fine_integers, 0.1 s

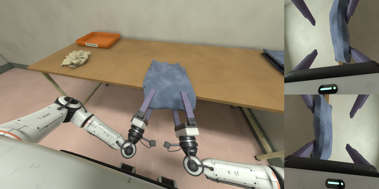R 477 -77 813, 93 28 24, -23 -7 97, 128. L 467 46 809, 93 -22 30, 29 -7 -96, 128. Base. Head 15 48. Camera 146 21 1185, 65 17 -74, 26 -97 0
47698,-7730,81268,8975,12079,15463,12800,46681,4571,80927,-8902,11264,-15287,12800,0,0,0,2622,8365

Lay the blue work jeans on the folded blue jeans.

47653,-7750,82350,8884,11955,15520,11400,46728,4523,82263,-9048,11422,-15210,11400,12,-3,0,2600,8364
